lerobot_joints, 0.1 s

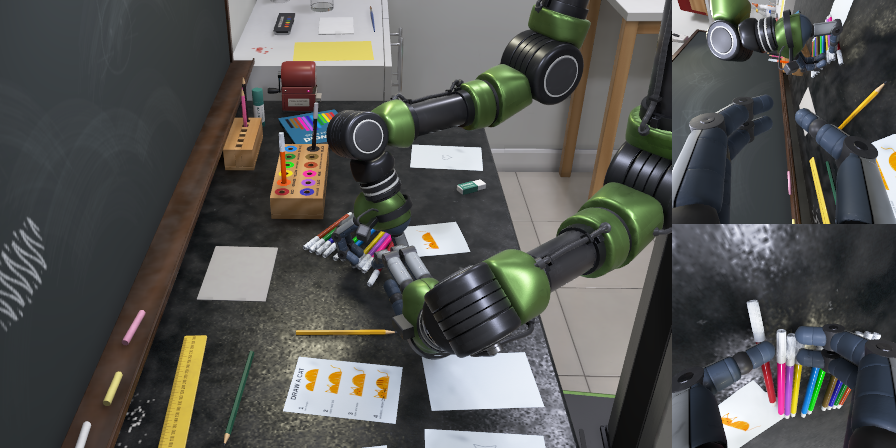R joints -35 11 79 20 -106 51, 432 41 12, 23 -6 -97, 95 -21 24, 18, tips 0 -17 128, 12 18 131, -12 18 130. L joints 49 -12 106 40 -109 -100, 376 262 157, 46 -87 -15, -14 10 -99, 22, tips 0 20 146, 12 -19 147, -12 -18 146. Torso joints 657. Base. Camera 326 1044 734, 13 -83 -54, -99 -14 -2
{"right_j1.pos": -35.3, "right_j2.pos": 10.7, "right_j3.pos": 78.5, "right_j4.pos": 19.7, "right_j5.pos": -106.5, "right_j6.pos": 51.0, "right_grip.pos": 14, "right_thumb_x.pos": 0.0, "right_thumb_y.pos": -16.7, "right_thumb_z.pos": 128.1, "right_index_x.pos": 11.5, "right_index_y.pos": 18.3, "right_index_z.pos": 131.0, "right_middle_x.pos": -11.5, "right_middle_y.pos": 18.3, "right_middle_z.pos": 130.4, "left_j1.pos": 48.6, "left_j2.pos": -11.7, "left_j3.pos": 105.6, "left_j4.pos": 39.5, "left_j5.pos": -109.1, "left_j6.pos": -100.2, "left_grip.pos": 17, "left_thumb_x.pos": 0.0, "left_thumb_y.pos": 20.1, "left_thumb_z.pos": 145.5, "left_index_x.pos": 11.5, "left_index_y.pos": -19.1, "left_index_z.pos": 146.9, "left_middle_x.pos": -11.5, "left_middle_y.pos": -18.5, "left_middle_z.pos": 146.3, "t1.pos": 657.4, "forward.pos": 0.0, "left.pos": 0.0, "turn_left.pos": 0.0}

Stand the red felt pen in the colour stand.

{"right_j1.pos": -36.2, "right_j2.pos": 12.0, "right_j3.pos": 77.0, "right_j4.pos": 20.2, "right_j5.pos": -105.9, "right_j6.pos": 51.8, "right_grip.pos": 18, "right_thumb_x.pos": 0.0, "right_thumb_y.pos": -21.7, "right_thumb_z.pos": 130.1, "right_index_x.pos": 11.5, "right_index_y.pos": 18.6, "right_index_z.pos": 131.2, "right_middle_x.pos": -11.5, "right_middle_y.pos": 18.8, "right_middle_z.pos": 130.5, "left_j1.pos": 48.7, "left_j2.pos": -11.7, "left_j3.pos": 105.7, "left_j4.pos": 39.6, "left_j5.pos": -109.2, "left_j6.pos": -100.2, "left_grip.pos": 17, "left_thumb_x.pos": 0.0, "left_thumb_y.pos": 19.4, "left_thumb_z.pos": 145.6, "left_index_x.pos": 11.5, "left_index_y.pos": -18.9, "left_index_z.pos": 147.0, "left_middle_x.pos": -11.5, "left_middle_y.pos": -18.6, "left_middle_z.pos": 146.3, "t1.pos": 657.2, "forward.pos": 0.0, "left.pos": 0.1, "turn_left.pos": 0.0}
